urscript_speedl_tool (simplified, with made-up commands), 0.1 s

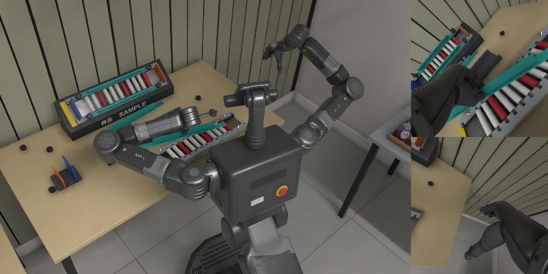R 330 993 1441, 0 100 0, -46 0 89, 96, tips 15 -12 123, 21 106 124, 4 106 125, -13 107 122, -28 104 102. L -54 1149 1164, -3 100 7, 36 8 -93, 1, tips 15 -39 124, 23 -55 126, 6 -54 126, -10 -42 56, -22 -42 51. Base. Camera 1260, 2 71 70, 100 -3 0

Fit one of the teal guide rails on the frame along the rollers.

right: speedl(in_tool([-0.003, -0.004, -0.001, 0.00, 0.00, 0.00]), a=5)
right: rq_move(0)
right: set_thumb([0.000, 0.000, 0.000])
right: set_index([0.000, 0.000, 0.000])
right: set_middle([0.000, 0.000, 0.000])
right: set_ring([0.000, 0.000, 0.000])
right: set_little([0.000, 0.000, 0.000])
left: speedl(in_tool([0.200, 0.113, 0.002, 0.01, -0.11, -0.66]), a=5)
left: rq_move(255)
left: set_thumb([0.000, 0.000, 0.000])
left: set_index([0.000, 0.000, 0.000])
left: set_middle([0.000, 0.000, 0.000])
left: set_ring([0.000, 0.000, 0.000])
left: set_little([0.000, 0.000, 0.000])
set_base([0.000, 0.000, 0.00])
